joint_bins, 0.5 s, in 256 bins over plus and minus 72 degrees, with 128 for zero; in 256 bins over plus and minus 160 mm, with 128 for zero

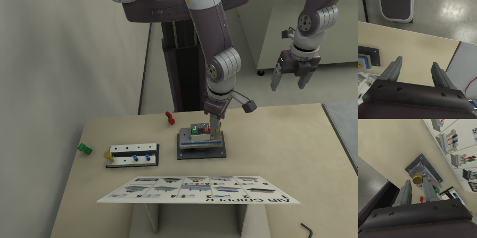R joints -29 56 21 73 0 31 156, 463 34 168, -1 0 -100, 80 -60 0, 32. L joints 16 42 20 110 1 8 -23, 386 280 192, 1 0 -100, 12 99 0, 76. Torso joints 943. Base. Camera 837 -75 719, -59 -2 -81, 11 99 -10

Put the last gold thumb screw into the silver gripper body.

128 127 129 128 128 128 49 86 128 128 128 128 128 128 128 206 128 128 128 128
